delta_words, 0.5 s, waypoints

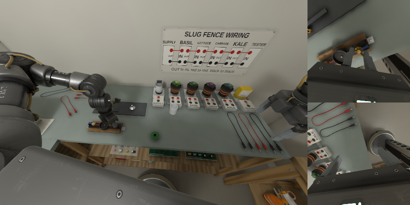R 436 345 202, 0 100 0, -18 0 -98, 110. L -246 556 319, 0 100 0, 72 0 -70, 30. Base. Camera 616, 0 75 66, 100 0 0

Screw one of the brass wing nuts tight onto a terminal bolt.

R right 0 L right 0 ccw 5 open 15 B500500500
